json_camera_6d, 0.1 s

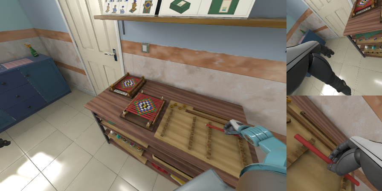R 526 225 624, 7 67 74, 47 -67 57, 7, tips 15 35 124, 24 57 125, 7 58 125. L -430 191 279, 0 76 65, 37 61 -70, 96, tips 15 12 123, 21 -106 124, 4 -106 125. Base. Head -22 41. Camera 1432, 0 -76 -65
{"right": {"position": [0.526, 0.225, 0.624], "rotation": [-0.882, -0.307, 0.358, 0.467, -0.674, 0.573], "gripper": 0.007, "thumb": [0.015, 0.035, 0.124], "index": [0.024, 0.057, 0.125], "middle": [0.007, 0.058, 0.125]}, "left": {"position": [-0.430, 0.191, 0.279], "rotation": [0.929, -0.241, 0.280, 0.369, 0.607, -0.703], "gripper": 0.096, "thumb": [0.015, 0.012, 0.123], "index": [0.021, -0.106, 0.124], "middle": [0.004, -0.106, 0.125]}, "base": [0.000, 0.000, 0.000], "head": [-0.379, 0.713]}

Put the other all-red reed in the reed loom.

{"right": {"position": [0.511, 0.191, 0.600], "rotation": [-0.882, -0.304, 0.361, 0.466, -0.682, 0.564], "gripper": 0.000, "thumb": [0.018, 0.059, 0.114], "index": [0.021, 0.045, 0.120], "middle": [0.006, 0.047, 0.120]}, "left": {"position": [-0.430, 0.191, 0.279], "rotation": [0.929, -0.241, 0.280, 0.369, 0.607, -0.704], "gripper": 0.096, "thumb": [0.015, 0.012, 0.123], "index": [0.021, -0.106, 0.124], "middle": [0.004, -0.106, 0.125]}, "base": [0.000, 0.000, 0.000], "head": [-0.377, 0.712]}
